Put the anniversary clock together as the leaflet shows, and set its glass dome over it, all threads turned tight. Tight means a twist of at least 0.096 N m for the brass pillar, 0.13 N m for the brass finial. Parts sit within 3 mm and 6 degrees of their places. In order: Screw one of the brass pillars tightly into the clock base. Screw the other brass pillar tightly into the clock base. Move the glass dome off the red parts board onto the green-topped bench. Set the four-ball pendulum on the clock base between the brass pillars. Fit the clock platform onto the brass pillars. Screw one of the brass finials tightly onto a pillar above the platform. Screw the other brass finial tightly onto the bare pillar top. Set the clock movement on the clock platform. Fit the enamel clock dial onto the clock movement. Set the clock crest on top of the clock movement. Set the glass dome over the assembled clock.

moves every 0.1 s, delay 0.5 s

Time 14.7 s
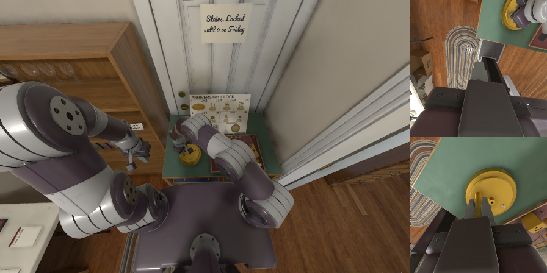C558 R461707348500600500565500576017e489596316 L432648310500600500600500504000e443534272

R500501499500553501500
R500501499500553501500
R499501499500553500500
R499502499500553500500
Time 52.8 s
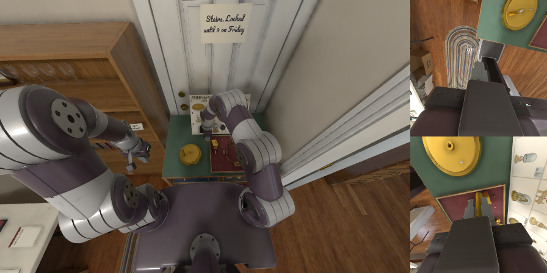C558 R499690364500600500485500599017e514579324 L432648310500600500600500504000e442535271

R477502488500464500500
R480507489500469500500
R484512491500476500500
R490515495500487500500
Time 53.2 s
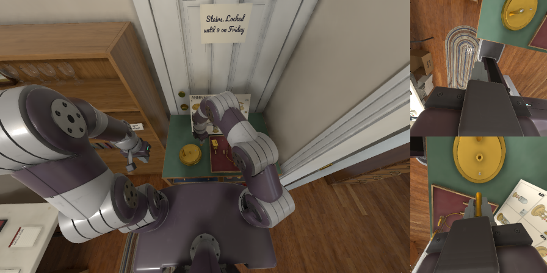C558 R489690358500600500434500575017e507578321 L432648310500600500600500504000e442535271

R495516497
R497511499500499501500
hold
hold
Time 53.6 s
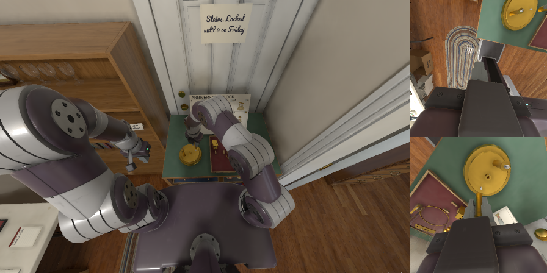C558 R482692354500600500409500542017e503580319 L432648310500600500600500504000e443535271

hold
hold
R499501499
hold
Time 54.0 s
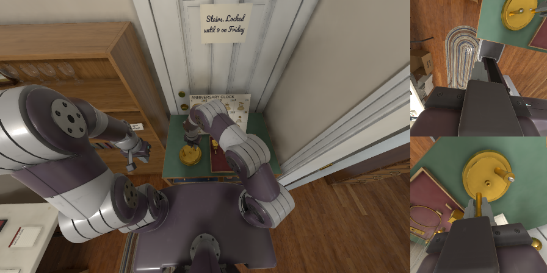C558 R480697353500600500406500534017e501584319 L432648310500600500600500504000e443535271

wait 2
R498501499
R499503500
R499505501
R500506502
R500506502
R500506502
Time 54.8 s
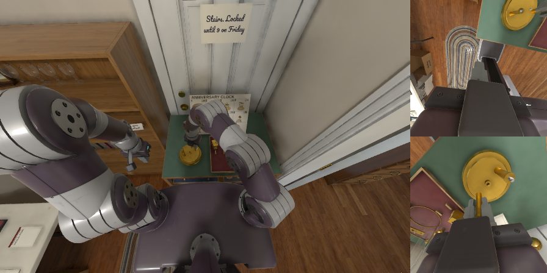C558 R480697353499600500406499534017e501584319 L432648310500600500600500504000e442535271

R499505502
R499505501
R500505501
R500506501
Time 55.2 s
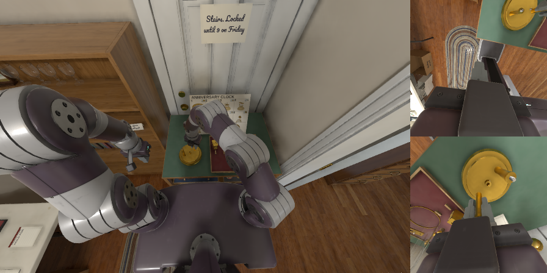C558 R480699354500600500406500534017e501586320 L432648310500600500600500504000e443535271

R500505502
R499505502
R499505501
R499506500
